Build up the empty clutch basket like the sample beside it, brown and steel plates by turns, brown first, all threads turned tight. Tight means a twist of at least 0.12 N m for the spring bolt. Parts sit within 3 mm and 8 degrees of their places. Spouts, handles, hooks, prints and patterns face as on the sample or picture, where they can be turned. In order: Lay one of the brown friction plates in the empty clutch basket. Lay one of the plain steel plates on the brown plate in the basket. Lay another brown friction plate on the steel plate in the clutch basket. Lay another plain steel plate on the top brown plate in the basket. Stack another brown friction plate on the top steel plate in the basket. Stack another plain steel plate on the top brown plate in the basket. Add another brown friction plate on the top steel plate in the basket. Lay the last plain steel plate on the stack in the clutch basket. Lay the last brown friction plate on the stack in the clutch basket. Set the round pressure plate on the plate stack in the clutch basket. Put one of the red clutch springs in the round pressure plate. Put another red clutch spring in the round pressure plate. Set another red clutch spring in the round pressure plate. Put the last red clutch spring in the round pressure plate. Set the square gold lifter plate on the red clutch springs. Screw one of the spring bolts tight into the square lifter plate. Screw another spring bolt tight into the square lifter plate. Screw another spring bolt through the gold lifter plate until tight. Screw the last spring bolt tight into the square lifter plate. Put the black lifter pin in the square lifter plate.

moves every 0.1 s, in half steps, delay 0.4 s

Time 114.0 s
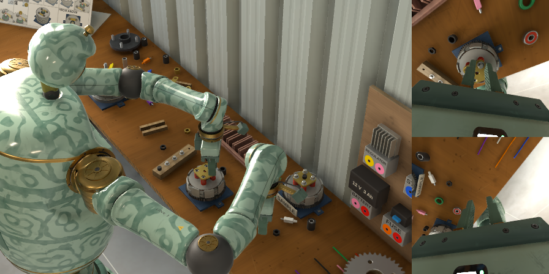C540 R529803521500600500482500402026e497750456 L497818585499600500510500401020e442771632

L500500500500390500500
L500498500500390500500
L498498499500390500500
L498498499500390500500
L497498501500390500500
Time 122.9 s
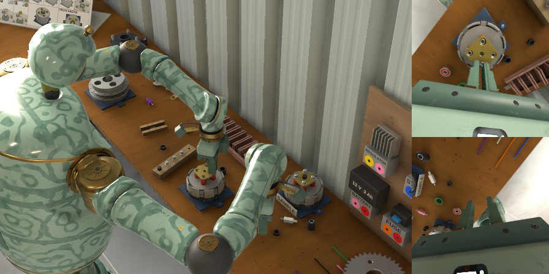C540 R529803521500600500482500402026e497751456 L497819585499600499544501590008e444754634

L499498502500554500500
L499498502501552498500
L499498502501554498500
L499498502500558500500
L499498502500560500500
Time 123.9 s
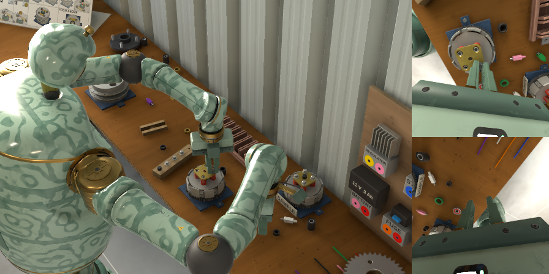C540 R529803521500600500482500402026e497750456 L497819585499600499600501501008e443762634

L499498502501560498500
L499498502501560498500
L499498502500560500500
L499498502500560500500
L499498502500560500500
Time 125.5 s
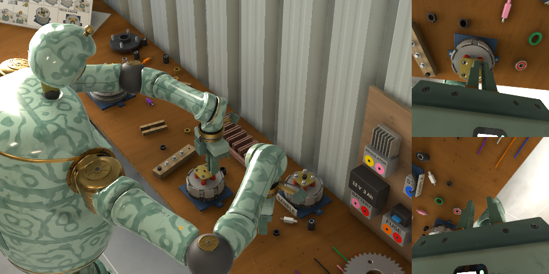C540 R529803521500600500482500402026e497750456 L497819585499600499549500413008e443769633

hold
hold
L498500499500500500512
hold
hold
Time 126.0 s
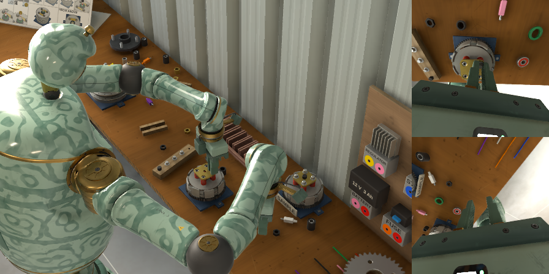C540 R529803521500600500482500402026e497750456 L497819585499600499540499409008e443770633

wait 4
L499498502
hold
hold
hold
L498486499
L497470501500498500500
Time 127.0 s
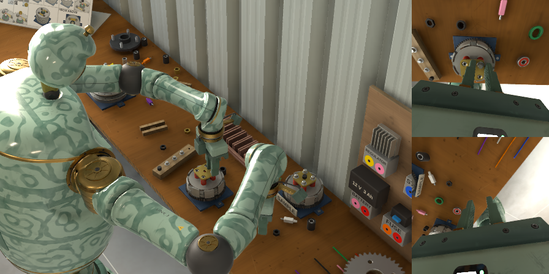C540 R529803521500600500482500402026e497750456 L497819585499600499540499408020e442770633

L489458517500482500500
L477454536500462500500
L461470560500438500500
L449490578500418500503
L444508585500410500500
L444518585499408502500
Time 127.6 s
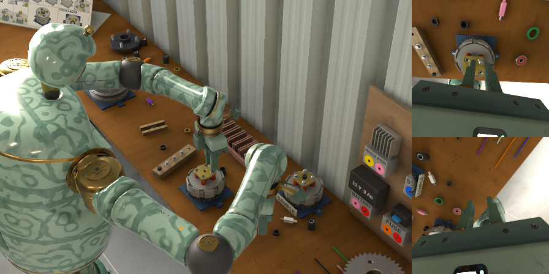C540 R529803521500600500482500402026e497750456 L495812587499600499549499413020e442764638

L445530581499412502500
L449544577500418500500e440512562
L459558563502432501500
L468566547501450503500
L482554527499470502500
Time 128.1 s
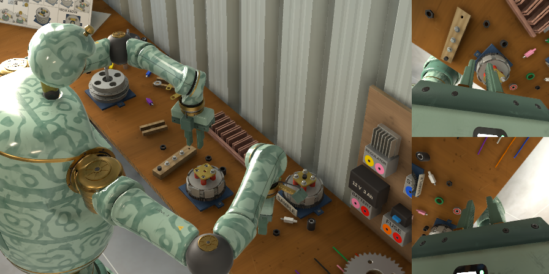C540 R529803521500600500482500402026e496750455 L482812608500600499596499471023e427758661

L493536512500488500500
L497518503
L498506499
L498500499500500500500
hold
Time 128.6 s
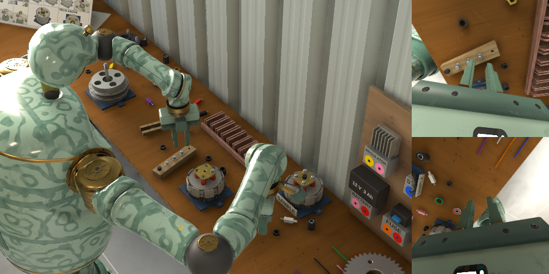C540 R529803521500600500482500402026e496750455 L473827621500600499598500519023e418766668

hold
hold
L500510500500504500500
L498520499501506503500
L498522499501506503500
L500516500
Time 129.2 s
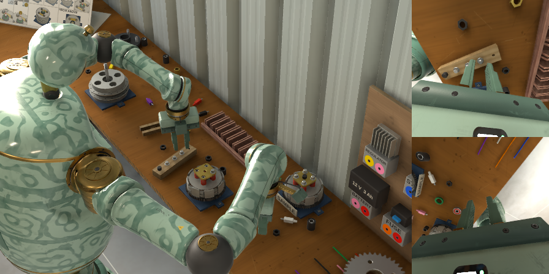C540 R529803521500600500482500402026e497750456 L473828621500600500598500520023e418766668

L500510500
hold
hold
L498498499501500498477
hold
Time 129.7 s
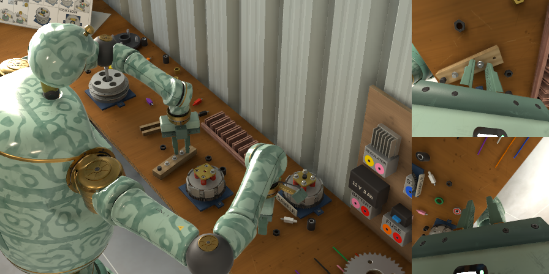C540 R529803521500600500482500402026e497750456 L473833622499600500599501516023e418769667

hold
hold
hold
hold
L500484500
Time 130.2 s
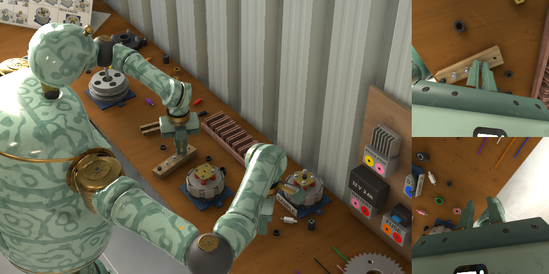C540 R529803521500600500482500402026e497750456 L473833621499600500599500516008e418769668

L500464500
L499436497500498500500
L500412496499492502500
L503404486499470502500
L507406473498444499500
L511418461498416499500
L514432456498396499500
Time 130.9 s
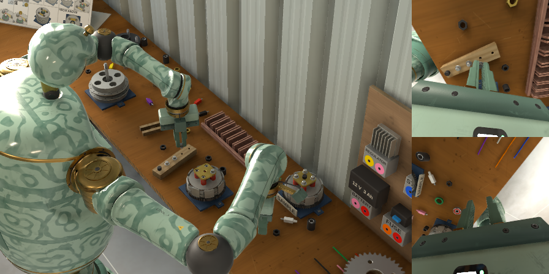C540 R529803521500600500482500402026e497750456 L473820621499600500598500519008e419760669

L517444453500388500500
L518452451500386500500
L516462450498386499500
L515474452498386499500e517446453
L517492453498384499500e519454447
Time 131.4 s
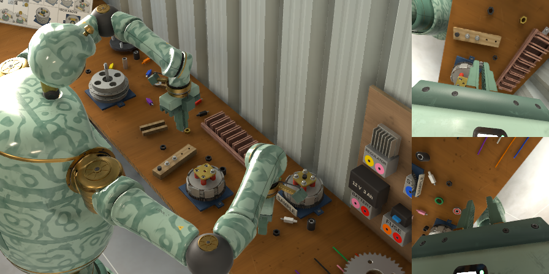C540 R529803521500600500482500402026e497750456 L477800611500600500555500584008e425737662

L518512451499384497500e521462444
L518534451499386497500e524474441
L517550453499388497500
L515560458499396497500
L512564464498410499500
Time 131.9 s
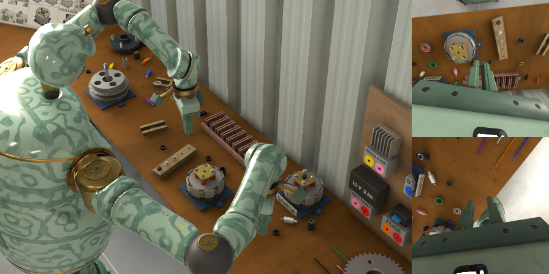C540 R529803521500600500482500402026e497750456 L482796598500600500452500587008e431722647

L508554475498440499500
L503538486499470497500
L500520496501488498500
L498506499
hold
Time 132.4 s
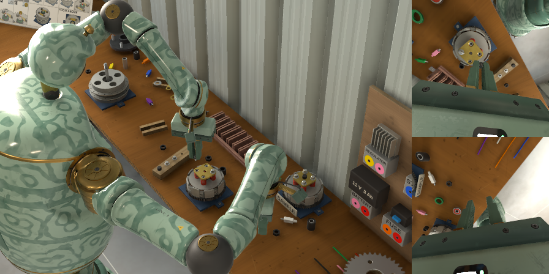C540 R529803521500600500482500402026e497750456 L485811588500600500402500520008e438721631

hold
L498506499499500502500
L498514499
L500516500
L500512500498500499500
L497510501
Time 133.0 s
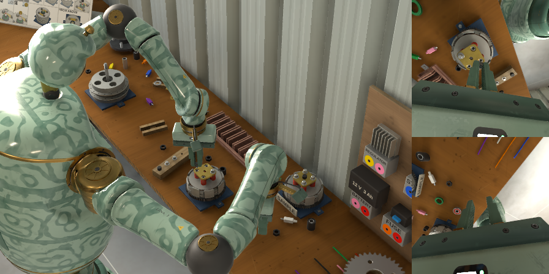C540 R529803521500600500482500402026e497750456 L486814587500600500401500514008e439723630

L499508502500500500500
L500504500
hold
hold
L500500500500532500500
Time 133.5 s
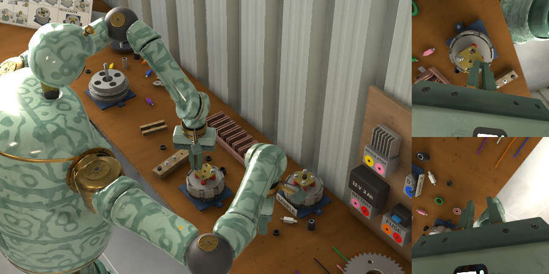C540 R529803521500600500482500402026e497750456 L485817587500600500401500514008e440725630

L500500500500564500500
L500500500500586500500
L500500500500600500500
L500500500500604500500
L500500500500604500500
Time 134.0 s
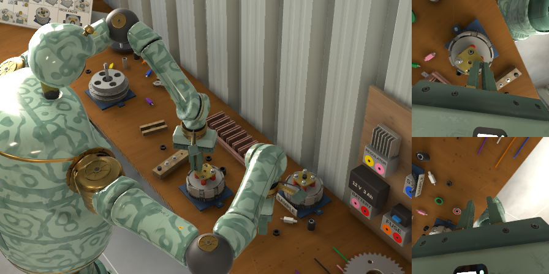C540 R529803521500600500482500402026e497750456 L485817587499600500407500537008e440728633

L500500500500606500500
L500500500500606500500
L500500500500604500500
L500500500500604500500
L500500500500604500500
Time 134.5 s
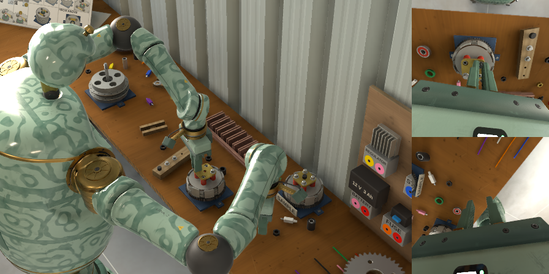C540 R529803521500600500482500402026e496750455 L485818587499600500477500597008e441738639

L500500500500606500500
L500500500500606500500
L500502500500604500500
L500502500500604500500
L500502500500606500500
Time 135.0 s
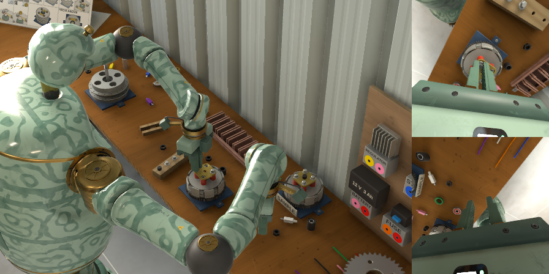C540 R529803521500600500482500402026e496750455 L485818587499600499569501572008e441748642

L500502500500606500500
L500502500500604500500
L499502502500604500500
L499502502500604500500
L499502502500604500500
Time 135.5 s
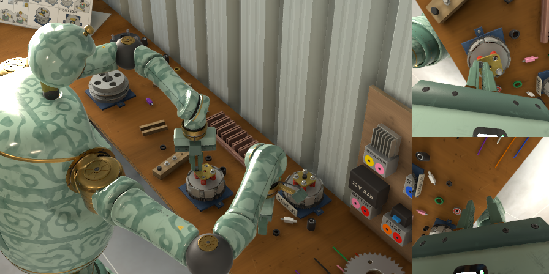C540 R529803521500600500482500402026e497750456 L486818587499600499598501482008e440757643

L499502502500606500500
L499502502500606500500
L499502502500604500500
L499502502500604500500
L499502502500604500500
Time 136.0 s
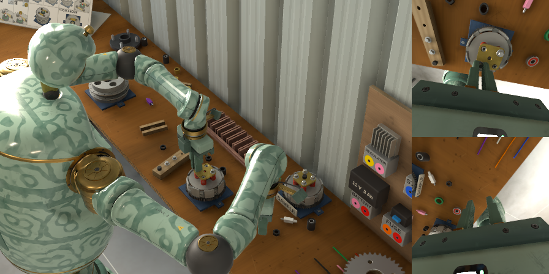C540 R529803521500600500482500402026e496750455 L486818587499600499530500404008e439766643

L499502502500594500500
L499502502500580500500
L499502502500554500500
L499502502500530500512
hold
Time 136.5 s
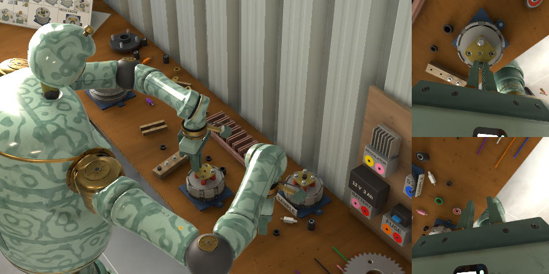C540 R529803521500600500482500402026e497750456 L486818587499600499448499415008e438773641

hold
L498500499500500500500
L499498497500494500500
L498498499500460500500e502494501
L498498499500422500500
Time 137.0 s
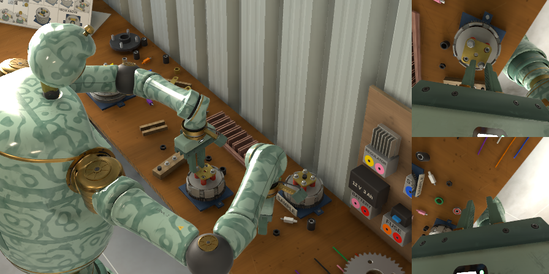C540 R529803521500600500482500402026e497750456 L486818588499600499426499432020e438775640

L498500499500400500500
L500498500500392500500
L500498500500390500500
L498498499500390500500
L498500499500390500500e504472506
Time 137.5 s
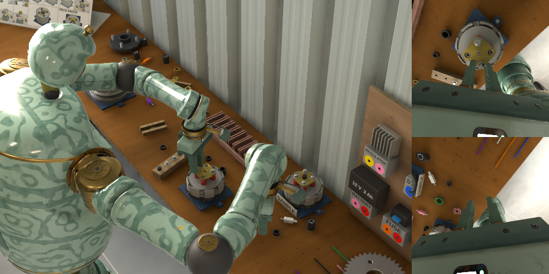C540 R529803521500600500482500402026e497750456 L486818587499600500477499403020e438772641

L500498500500388500500
L500498500500388500500
L498498499500390500500
L498498499500390500500
L500498500500390500500
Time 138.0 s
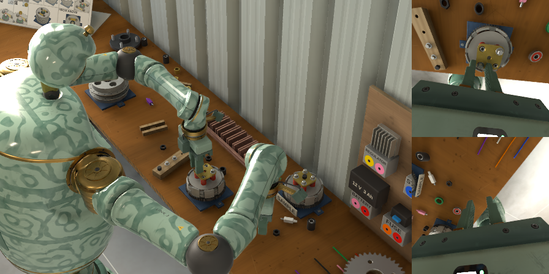C540 R529803521500600500482500402026e497751456 L486818587499600500565500424020e440763643

L500500500500390500500
L498500499500390500500
L498498499500390500500
L498498499500390500500
L498498499500390500500
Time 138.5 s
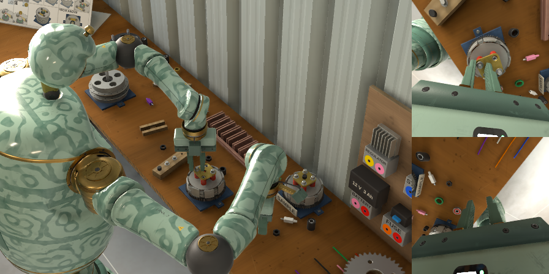C540 R529803521500600500482500402026e497751456 L486818587499600500596501528020e440753643

L500498500500390500500
L500498500498388499500
L498498499498388499500
L498500499500390500500
L498500499500390500500
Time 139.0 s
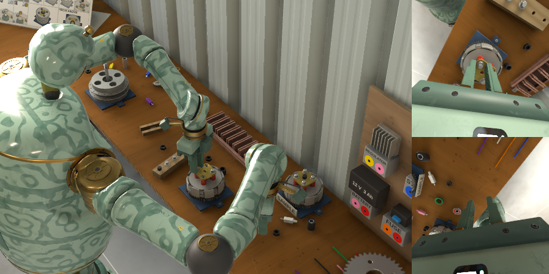C540 R529803521500600500482500402026e497751456 L486818587499600500534500594020e441742640

L500498500500390500500
L500498500500392500500
L500498500500406500500
L498498499500424500500
L497498501500456500500
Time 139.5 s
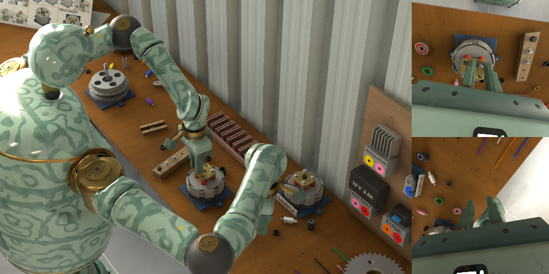C540 R529803521500600500482500402026e497751456 L486818587499600500436500577020e441732635

hold
hold
L500500500500500500480
hold
hold
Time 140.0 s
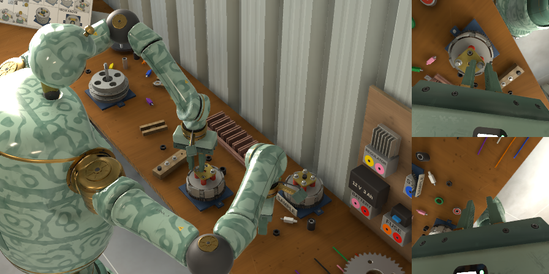C540 R529803521500600500482500402026e497751456 L485818587499600500405499530020e441727631

hold
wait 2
L500498500500534500500
L498498499500568500500
L498498499498590499500
L498500499500604500500
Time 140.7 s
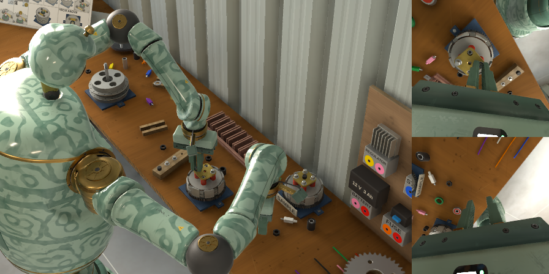C540 R529803521500600500482500402026e497751456 L486818587499600500405499530008e441727631

L498498499500608500500
L498498499500608500500
L498500499500610500500
L498500499500610500500
L498500499500610500500
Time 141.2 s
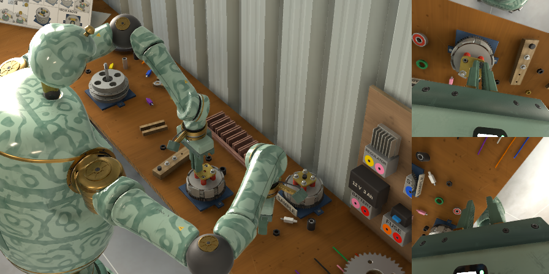C540 R529803521500600500482500402026e497751455 L486818587499600500458500591008e441736638

L498500499499610502500
L499500502500610500500
L499500502500610500500
L499500502500610500500
L499500502500610500500
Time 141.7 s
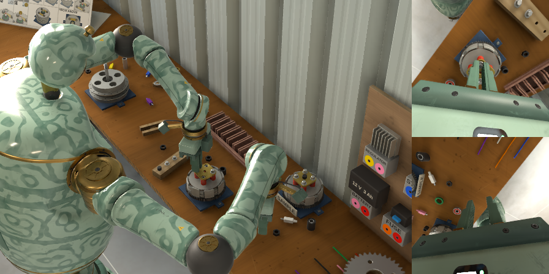C540 R529803521500600500482500402026e497751455 L486818587499600500557501582008e441746642

L499500502500610500500
L499500502500610500500
L499500502500610500500
L499498502500610500500
L499498502500610500500
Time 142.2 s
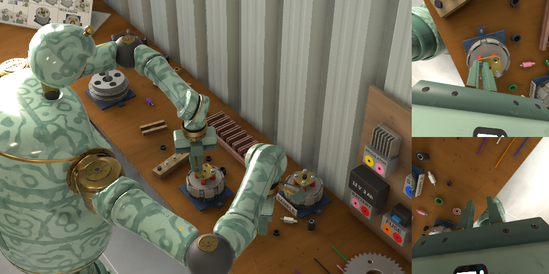C540 R529803521500600500482500402026e497751455 L486818587499600499600501492008e440756643

L499498502500610500500
L499498502500610500500
L499498502500610500500
L499498502500610500500
L499498502500608500500
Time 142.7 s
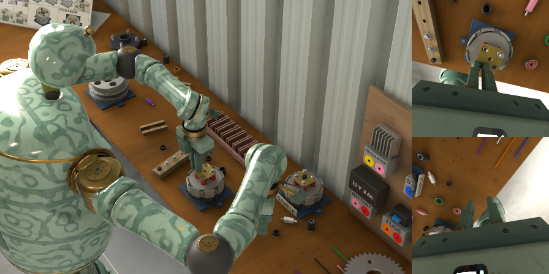C540 R529803521500600500482500402026e497751456 L485818587499600499544500410008e439765643

L499498502500598500500e494534489
L499498502500584500500
L499498502500556500500
L500498500500530500512
L500498500500512500500
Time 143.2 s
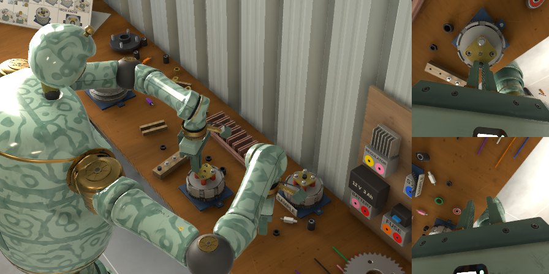C540 R529803521500600500482500402026e497751456 L485818587499600500442499419008e438774641

L498500499500496500500
L498500499500460500500
L498498499500422500500
L498498499500400500500
L498498499500392500500
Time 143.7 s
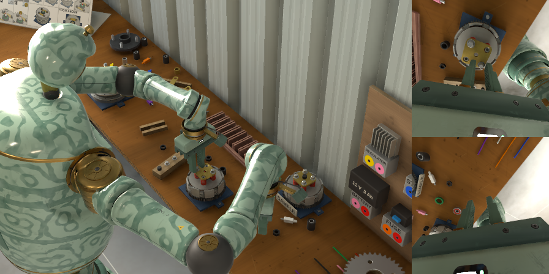C540 R529803521500600500482500402026e497750456 L486818587499600500427499431020e438776640

L500498500500390500500
L500498500500390500500e504472506
L498500499500390500500
L498500499500388500500
L500498500500388500500
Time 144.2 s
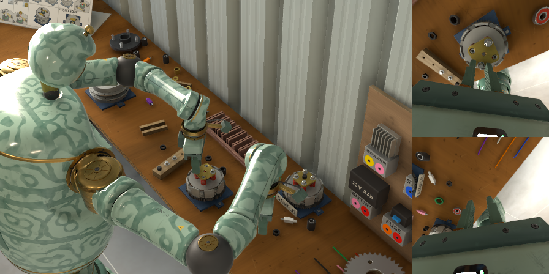C540 R529803521500600500482500402026e497750456 L486818587499600500508500400020e439767642

L500498500500390500500
L498498499500390500500
L498498499500390500500
L498498499500390500500
L498498499500390500500
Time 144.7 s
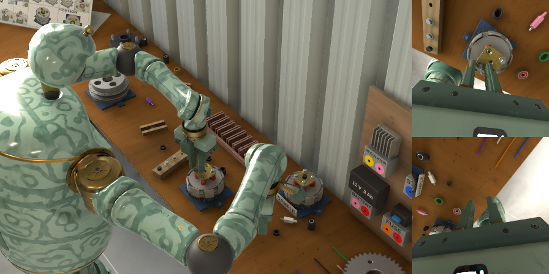C540 R529803521500600500482500402026e497751456 L486818587499600500594501467020e440759643

L500498500500390500500
L500498500500390500500
L498500499500390500500
L498500499500390500500
L498498499500388500500
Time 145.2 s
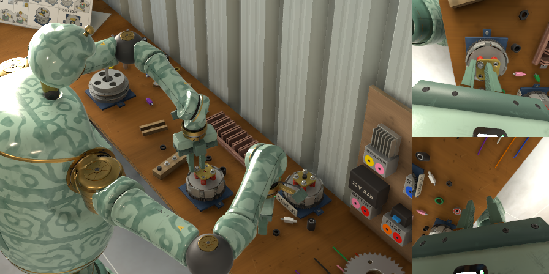C540 R529803521500600500482500402026e497751456 L486818587499600500576501564020e441749642

L500498500500388500500
L500498500500390500500
L500498500498390499500
L498498499498390499500
L498498499500392500500
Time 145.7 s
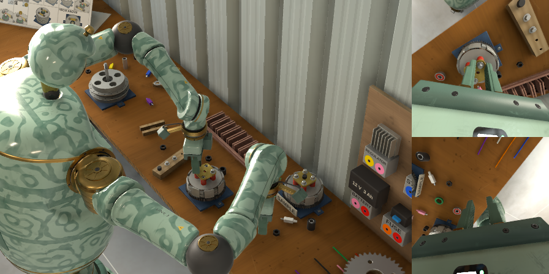C540 R529803521500600500482500402026e497751456 L485818587499600500492500600020e441738639

L500498500500406500500
L500498500500424500500
L498500499500456500500
hold
hold
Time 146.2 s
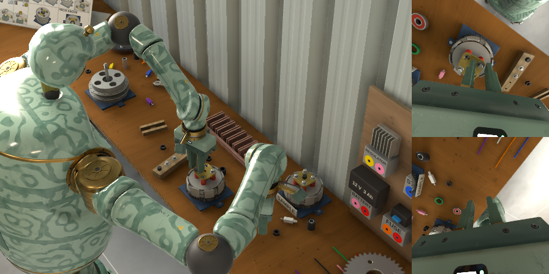C540 R529803521500600500482500402026e497751456 L486818587499600499409500542020e441729633

L499498502500500500480
hold
L500498500
hold
hold
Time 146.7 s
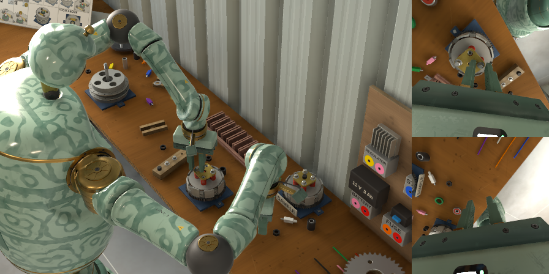C540 R529803521500600500482500402026e497751456 L486818587499600499405499530008e440727632

hold
L500498500500534500500
L500498500500568500500
L500498500500590500500
L500498500500604500500
L500498500500610500500
L500498500500610500500
L500498500500608500500
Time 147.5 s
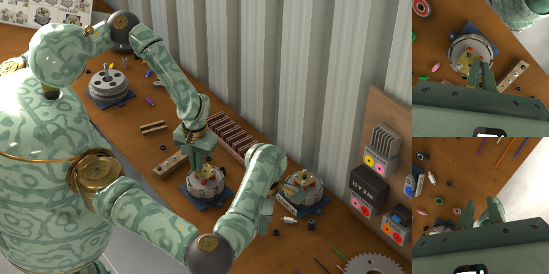C540 R529803521500600500482500402026e497751456 L486818587499600499420500560008e441732635

L500498500500610500500
L500498500498610499500
L500498500498610499500
L500498500500610500500
L500498500500610500500
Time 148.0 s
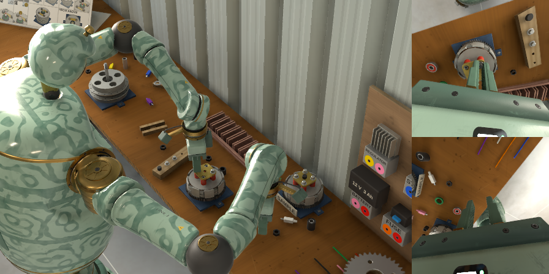C540 R529803521500600500482500402026e496751455 L486818587499600500520500598008e441743640

L500500500500610500500
L500500500500610500500
L499500502500610500500
L499500502500610500500
L499500502500610500500
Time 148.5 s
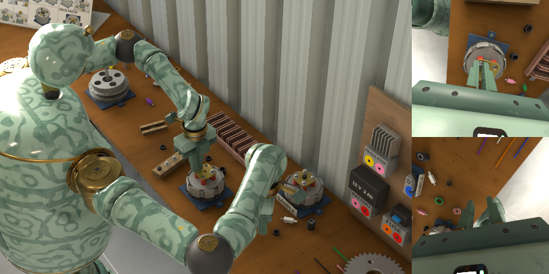C540 R529803521500600500482500402026e497751456 L486818587499600500594501533008e440753643

L499500502500610500500
L499500502500610500500
L499500502500610500500
L499500502500610500500
L499500502500610500500
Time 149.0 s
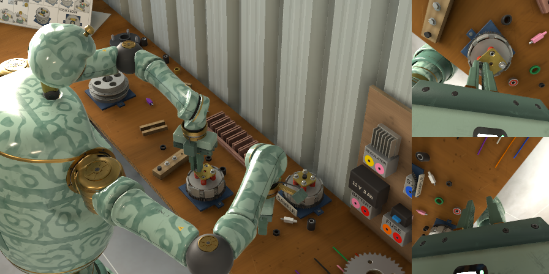C540 R529803521500600500482500402026e496751455 L486818587499600500583501444008e440762643

L499500502500610500500
L499500502500608500500
L499500502500598500500e496534490
L499500502500584500500
L499500502500556500500
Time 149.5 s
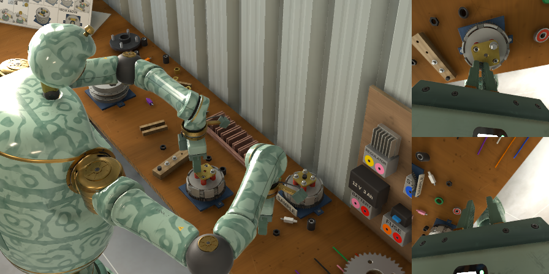C540 R529803521500600500482500402026e497751456 L486818587499600500493500400008e439770642

L499500502500530500512
L499500502500512500500
hold
hold
L499498497500494500500
